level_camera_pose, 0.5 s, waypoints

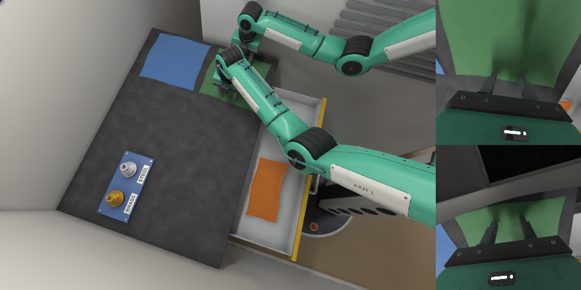R 115 762 636, 1 100 1, 93 0 -37, 50. L 43 761 455, 1 100 0, 93 -1 -38, 51. Base. Camera 1606, 0 96 30, 100 0 0
R529690409501600501593500463050 L511690364501600500593499462051 B500500500

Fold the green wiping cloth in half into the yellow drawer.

R529694409500600501593500463050 L511693363501600500593499462051
